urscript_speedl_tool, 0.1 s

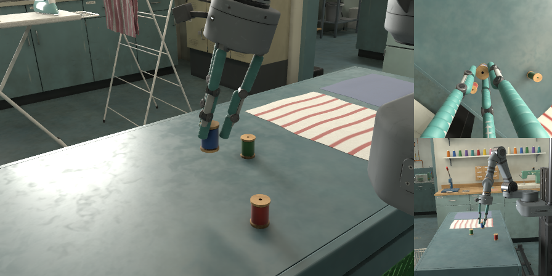R 0 250 598, -28 96 2, -47 -15 87, 32. Camera 395, -1 41 91, 100 3 0

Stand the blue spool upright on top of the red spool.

speedl(in_tool([-0.094, -0.134, -0.024, 0.01, -0.03, -0.03]), a=5)
rq_move(254)
